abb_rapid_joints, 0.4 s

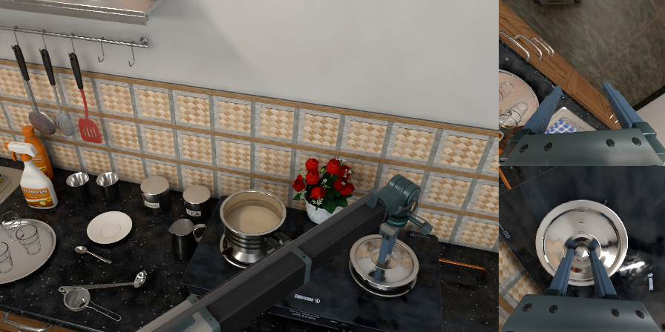R joints 81 217 238 0 -90 -100, 187 -1015 979, -1 0 -100, -33 94 0, 32. L joints 5 140 162 0 -90 0, 752 228 981, 0 0 -100, -8 100 0, 80. Torso joints 730. Camera -390 -239 2014, 67 -39 -63, -50 -87 0
T_ROB_R: MoveAbsJ [80.7,216.7,237.7,-0.4,-90.1,-100.2], vmax, fine, tool0;
T_ROB_R: g_MoveTo 31.6;
T_ROB_L: MoveAbsJ [4.8,140.4,162.0,0.0,-89.7,-0.1], vmax, fine, tool0;
T_ROB_L: g_MoveTo 80.0;
Set_torso [729.8];

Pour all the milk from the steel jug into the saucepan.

T_ROB_R: g_MoveTo 64.1;
